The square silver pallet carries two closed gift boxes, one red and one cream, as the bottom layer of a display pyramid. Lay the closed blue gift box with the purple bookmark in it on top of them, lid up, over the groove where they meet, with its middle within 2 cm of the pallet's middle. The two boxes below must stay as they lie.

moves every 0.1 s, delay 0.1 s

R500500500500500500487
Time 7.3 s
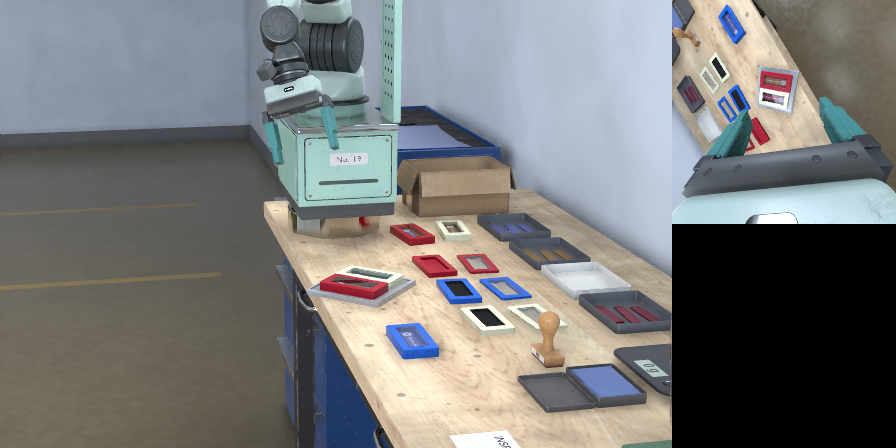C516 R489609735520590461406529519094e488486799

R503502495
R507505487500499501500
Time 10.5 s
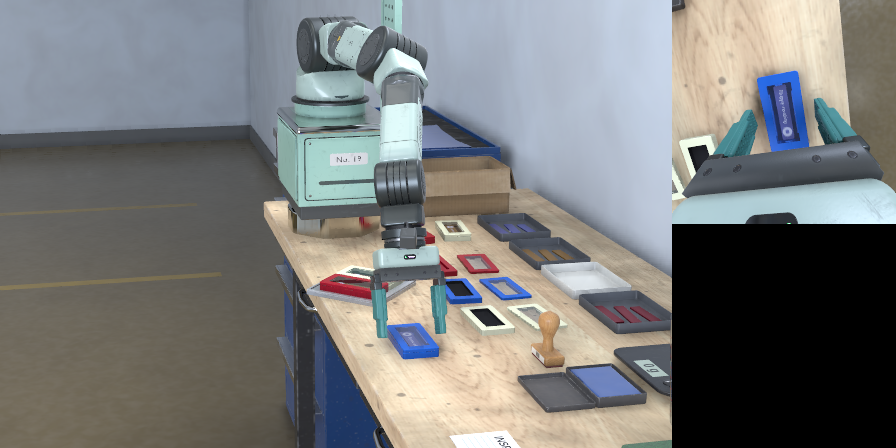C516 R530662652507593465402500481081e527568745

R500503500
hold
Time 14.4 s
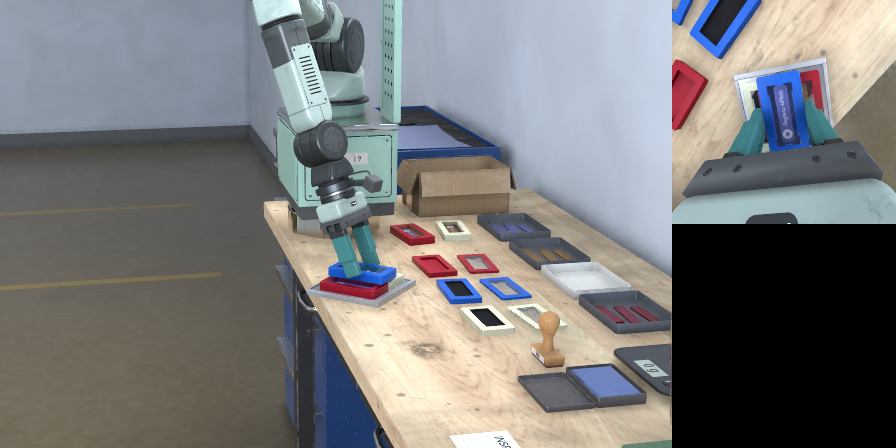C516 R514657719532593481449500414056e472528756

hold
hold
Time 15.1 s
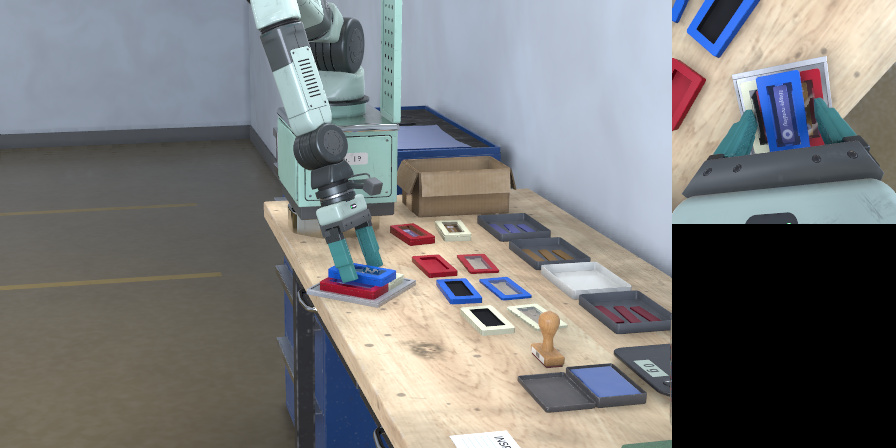C516 R514658719532593481449500414088e472529755

hold
R500498500
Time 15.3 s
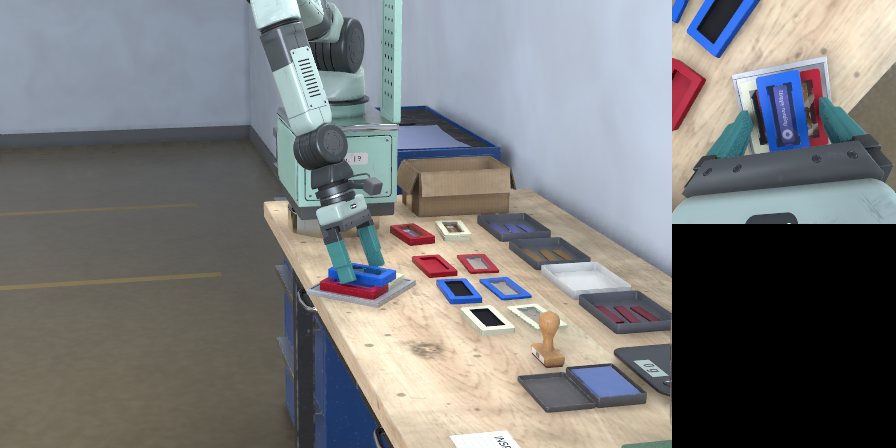C516 R514658719532593481449500414094e472529755

R500491500
R500481500
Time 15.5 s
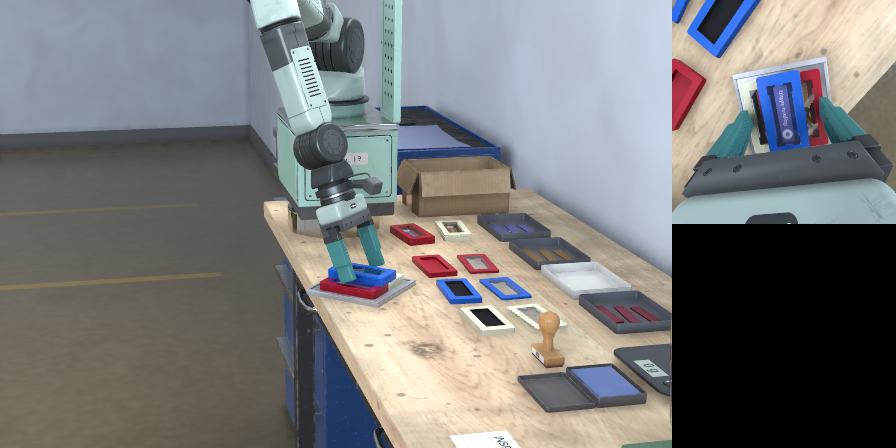C516 R514657719532593481449500414094e472529755

R500468502
R500459505
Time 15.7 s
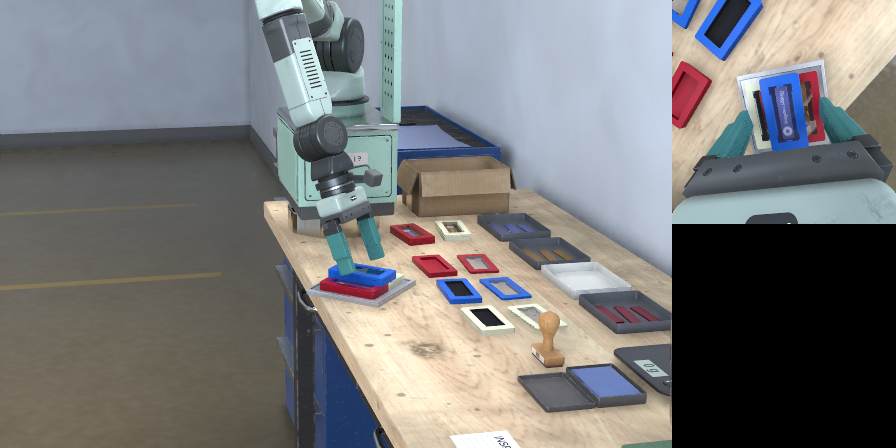C516 R514653719532593481449500414094e473526757

R499454509
R499456512
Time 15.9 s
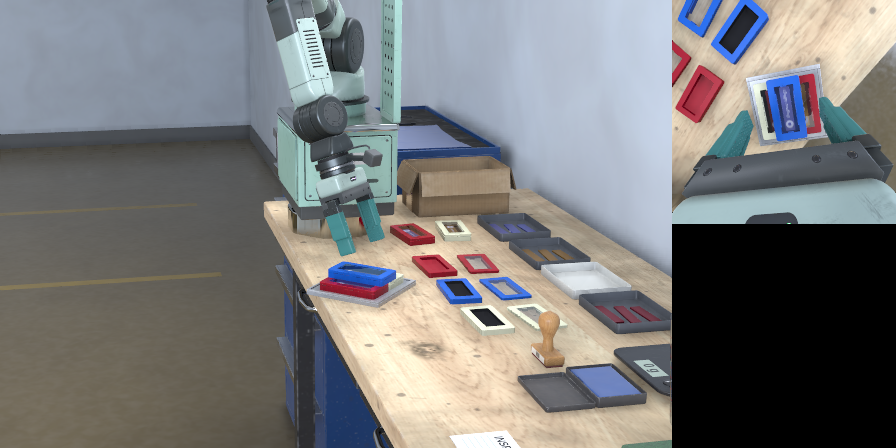C516 R514644720532593481449500414094e476518761

R499466512
R499477510
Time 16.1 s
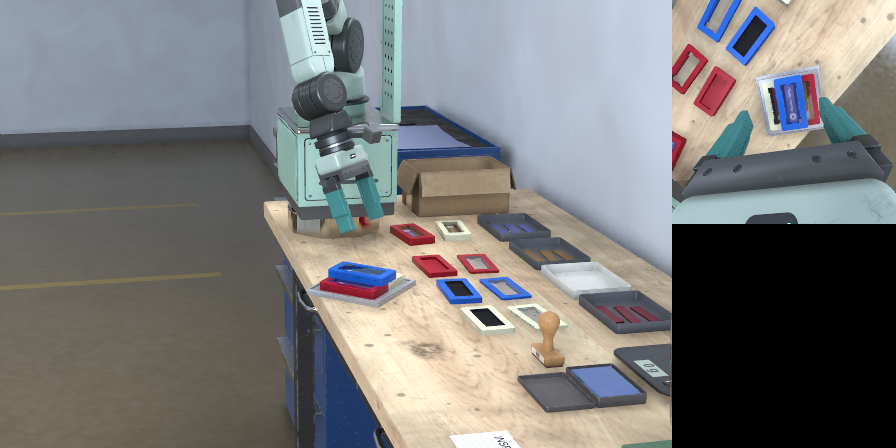C516 R514635723532593480449499414094e479509767

R500488506
R500496503
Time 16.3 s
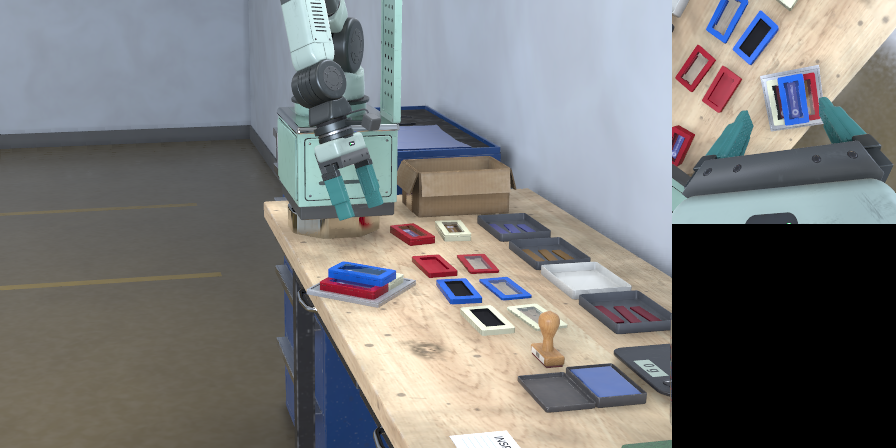C516 R513631725532593481449500414094e481505771

hold
hold
